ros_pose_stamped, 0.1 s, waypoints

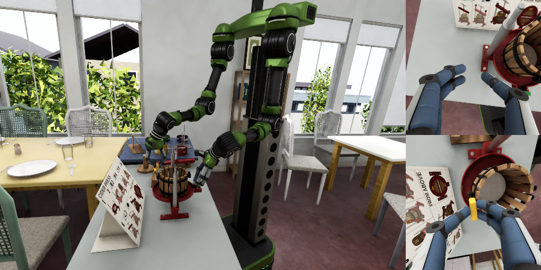R 588 -19 949, -11 4 -99, -94 33 12, 8, tips 0 -12 145, 12 12 146, -12 13 146. L 481 208 942, 48 -11 -87, -31 -95 -5, 27, tips 0 23 145, 12 -22 147, -12 -21 146. Base. Camera 900 920 1386, -51 -82 -27, -86 51 5
right_pose: {position: {x: 0.5881, y: -0.0191, z: 0.9489}, orientation: {x: 0.579, y: -0.813, z: -0.049, w: 0.034}}
right_gripper: {position: 0.0075}
right_thumb: {thumb_x: 0.0000, thumb_y: -0.0121, thumb_z: 0.1450}
right_index: {index_x: 0.0115, index_y: 0.0123, index_z: 0.1464}
right_middle: {middle_x: -0.0115, middle_y: 0.0127, middle_z: 0.1460}
left_pose: {position: {x: 0.4806, y: 0.2082, z: 0.9415}, orientation: {x: 0.954, y: -0.158, z: 0.255, w: 0.014}}
left_gripper: {position: 0.0275}
left_thumb: {thumb_x: 0.0000, thumb_y: 0.0229, thumb_z: 0.1449}
left_index: {index_x: 0.0115, index_y: -0.0219, index_z: 0.1465}
left_middle: {middle_x: -0.0115, middle_y: -0.0214, middle_z: 0.1462}
base: {forward: 0.0000, left: 0.0000, turn_left: 0.000}

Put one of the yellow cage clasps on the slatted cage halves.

right_pose: {position: {x: 0.5881, y: -0.0187, z: 0.9436}, orientation: {x: 0.579, y: -0.813, z: -0.049, w: 0.034}}
right_gripper: {position: 0.0000}
right_thumb: {thumb_x: 0.0000, thumb_y: -0.0039, thumb_z: 0.1419}
right_index: {index_x: 0.0115, index_y: 0.0045, index_z: 0.1436}
right_middle: {middle_x: -0.0115, middle_y: 0.0067, middle_z: 0.1440}
left_pose: {position: {x: 0.4804, y: 0.2076, z: 0.9413}, orientation: {x: 0.955, y: -0.154, z: 0.254, w: 0.013}}
left_gripper: {position: 0.0286}
left_index: {index_x: 0.0115, index_y: -0.0225, index_z: 0.1465}
left_middle: {middle_x: -0.0115, middle_y: -0.0216, middle_z: 0.1461}
base: {forward: -0.0002, left: 0.0004, turn_left: 0.000}
